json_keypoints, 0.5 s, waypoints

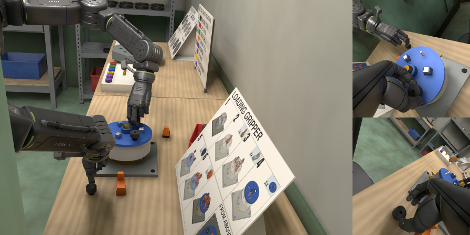R 413 -166 911, 0 1 -100, -17 99 0, 34, tips 13 16 104, 20 63 105, 5 63 105, -9 34 56, -18 33 50. L 520 50 979, 6 18 -98, 29 94 19, 21, tips 14 -23 105, 20 -58 105, 5 -57 105, -8 -34 49, -18 -34 44. Base. Camera 538 -916 1447, 10 90 -43, 99 -7 7
{"right": {"points": [412.5, -166.8, 1031.2, 417.5, -192.8, 911.1, 408.4, -139.5, 911.3], "thumb": [12.6, 16.0, 104.4], "index": [20.0, 62.6, 105.3], "middle": [5.0, 62.7, 105.0], "ring": [-8.5, 33.5, 55.7], "little": [-17.7, 33.2, 49.6]}, "left": {"points": [512.6, 27.8, 1096.3, 525.8, 69.0, 982.5, 513.7, 30.1, 974.6], "thumb": [14.5, -23.1, 104.7], "index": [19.6, -57.5, 105.4], "middle": [5.3, -56.9, 104.9], "ring": [-8.2, -34.1, 48.6], "little": [-17.8, -33.8, 43.7]}, "base": [0.0, 0.0, 0.000]}

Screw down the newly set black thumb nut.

{"right": {"points": [412.9, -166.7, 1031.2, 417.8, -193.1, 911.1, 408.5, -138.9, 911.4], "thumb": [13.1, 15.6, 104.3], "index": [19.9, 62.4, 105.2], "middle": [5.0, 62.6, 105.3], "ring": [-8.6, 34.1, 55.1], "little": [-17.9, 33.2, 49.4]}, "left": {"points": [525.3, 27.3, 1096.1, 511.9, 70.8, 982.6, 525.6, 26.7, 973.8], "thumb": [14.0, -20.7, 104.9], "index": [19.9, -60.9, 105.5], "middle": [5.8, -60.4, 105.0], "ring": [-8.2, -34.1, 49.6], "little": [-17.8, -33.8, 44.7]}, "base": [-0.3, -0.1, 0.000]}
